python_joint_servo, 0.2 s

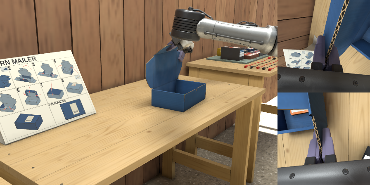R joints 87 34 -84 77 111 -70 -49, 631 -121 187, 2 56 -83, 100 -3 1, 2. L joints 101 28 -96 108 47 -78 -4, 604 62 266, 79 -2 -62, -62 2 -79, 2. Torso joints 250. Camera -43 1379 451, 51 -82 -26, -85 -52 0
right.servo_j([1.516, 0.588, -1.468, 1.343, 1.941, -1.218, -0.858])
right.gripper.move(0.002)
left.servo_j([1.763, 0.481, -1.677, 1.891, 0.824, -1.368, -0.071])
left.gripper.move(0.002)
torso.move(0.250)

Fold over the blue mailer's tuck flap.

right.servo_j([1.516, 0.586, -1.467, 1.339, 1.947, -1.224, -0.858])
right.gripper.move(0.000)
left.servo_j([1.707, 0.492, -1.755, 2.001, 0.424, -1.417, 0.114])
left.gripper.move(0.000)
